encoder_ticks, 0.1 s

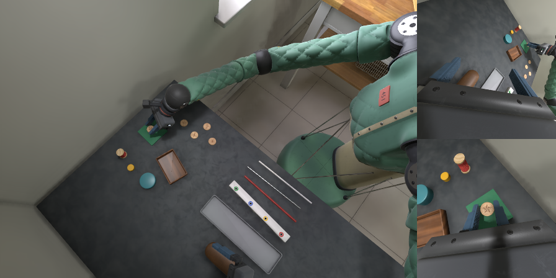R joints 56 10 -44 83 -146 76 16, 986 81 41, 58 33 -74, 49 -87 0, 31. L joints 5 72 15 118 -96 67 26, 696 541 194, 67 -33 -66, -12 -93 35, 110. Torso joints 589. Camera 714 427 978, 3 -32 -95, -100 -9 -1
2681,2161,1550,2993,382,2917,2235,31,2108,2872,2214,3389,953,2806,2342,110,589

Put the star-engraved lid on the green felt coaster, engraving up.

2677,2161,1548,2993,380,2913,2235,29,2106,2871,2216,3389,953,2807,2341,110,589
